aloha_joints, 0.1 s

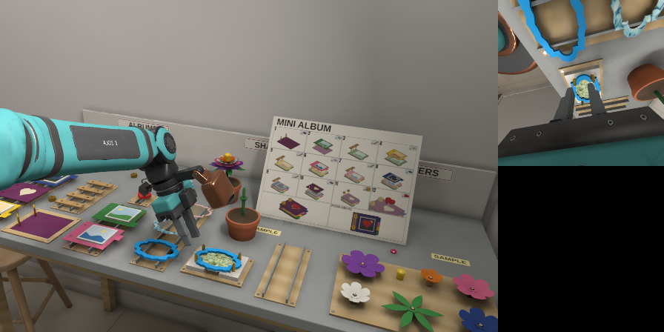R joints 12 -17 127 -25 72 98, 435 -168 75, -8 -39 -92, 98 -20 1, 26. Camera -315 -360 595, 91 8 -40, 11 -99 5
[0.203, -0.303, 2.214, -0.433, 1.253, 1.715, 0.23]

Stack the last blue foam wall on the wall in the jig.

[0.035, -0.301, 2.215, -0.420, 1.324, 1.863, 0.23]
